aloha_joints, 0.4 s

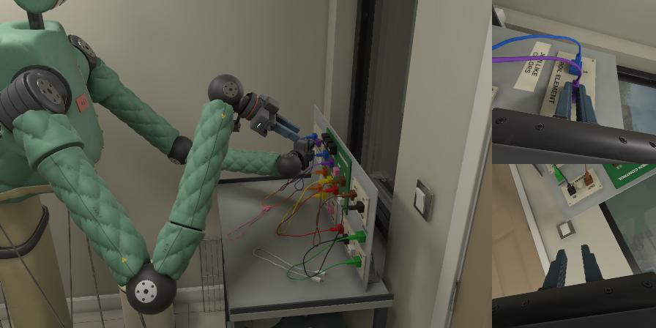R joints 33 33 -12 133 22 -101 45, 734 -299 511, 83 -4 -56, 17 97 19, 24. L joints 36 16 -46 84 -56 -98 -10, 907 221 245, 56 83 0, 0 0 100, 9. Torso joints 914. Base. Camera 501 -1434 983, 8 90 -44, 99 -10 -2
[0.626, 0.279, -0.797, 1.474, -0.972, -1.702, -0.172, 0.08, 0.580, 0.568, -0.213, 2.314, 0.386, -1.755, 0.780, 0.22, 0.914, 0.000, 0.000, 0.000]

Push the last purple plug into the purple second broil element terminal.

[0.646, 0.271, -0.795, 1.431, -0.958, -1.657, -0.159, 0.00, 0.580, 0.567, -0.215, 2.304, 0.386, -1.749, 0.778, 0.22, 0.914, 0.000, 0.000, 0.000]
